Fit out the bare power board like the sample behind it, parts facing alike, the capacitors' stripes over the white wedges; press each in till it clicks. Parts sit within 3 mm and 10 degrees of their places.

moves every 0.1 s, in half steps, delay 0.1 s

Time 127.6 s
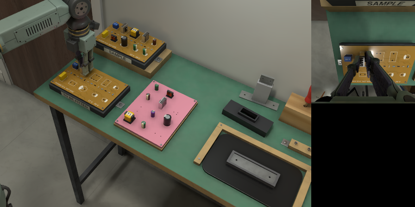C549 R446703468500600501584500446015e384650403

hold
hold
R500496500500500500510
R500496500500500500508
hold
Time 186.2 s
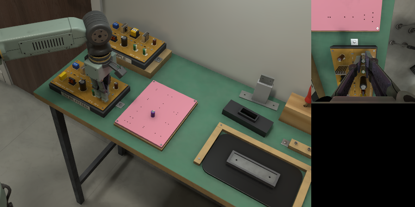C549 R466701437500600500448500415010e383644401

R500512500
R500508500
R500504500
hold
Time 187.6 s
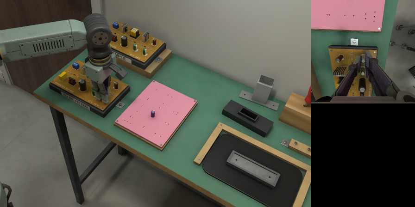C549 R466703438500600500449500414010e383645401

R500496500500500500510
R500496500500500500509
hold
hold
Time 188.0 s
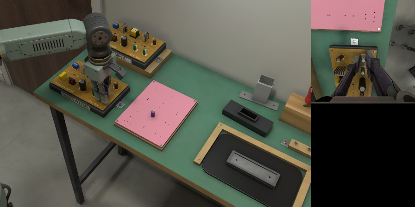C549 R466703438500600500449500414019e383645401

R500498500
R500492500
R500484500
R500480500
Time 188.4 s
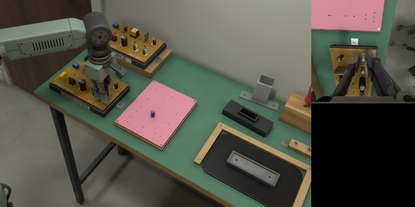C549 R466701438500600500449500414019e383644401

R499464496500500500540
R497440493500500500540
R493422485500500500540
R490418478500500500540
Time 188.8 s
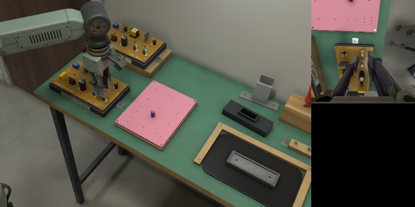C549 R465689436500600500449500414032e383639399

R489424472500500500540
R486434468500500500540
R486448468498500500540
R489464474498500502540e491504498
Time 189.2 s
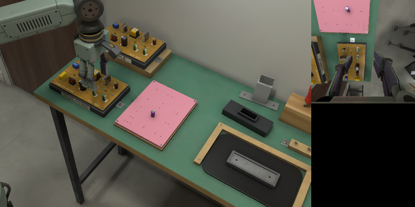C549 R462675430501600501449501414067e381632394

R492480481498500502540e495518507
R497494493500500500540e497514507
R500498498500500500535
R500500500
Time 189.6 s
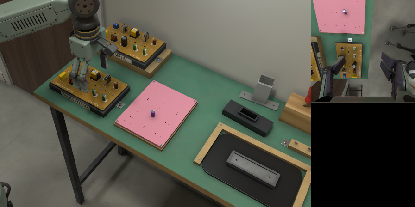C549 R461672427500600500449500414102e380634395

hold
hold
hold
hold
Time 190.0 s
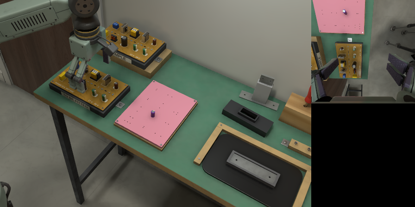C549 R461672427500600500449500414119e380634395

hold
hold
hold
hold
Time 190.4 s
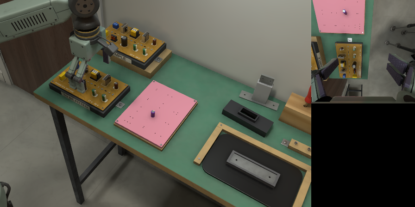C549 R461672427500600500449500414120e380634395

hold
hold
hold
hold
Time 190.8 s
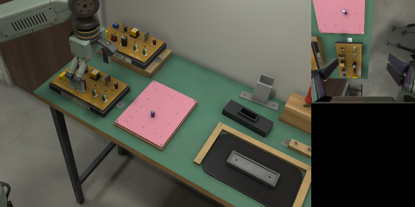C549 R461672427500600500449500414120e380634395

done
